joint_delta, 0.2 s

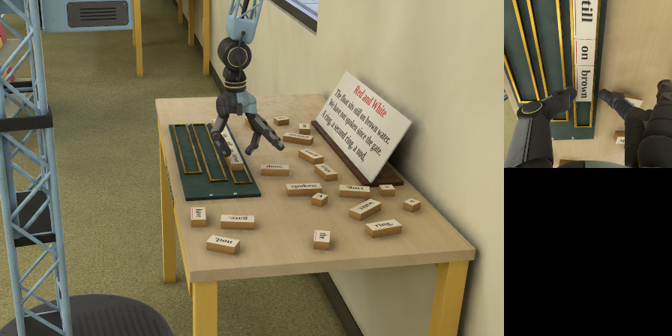R joints 2 65 1 128 5 -16 4, 482 -5 64, 5 -1 -100, 98 -18 5, 39, tips 0 -32 176, 30 120 161, 0 30 178, -30 118 162. Torso joints 786. Base. Camera -131 -1734 754, 33 87 -38, 94 -35 2

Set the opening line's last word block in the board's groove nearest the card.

R548484499480498540509501t500500500i500505496m500500500r500503497 B500500500
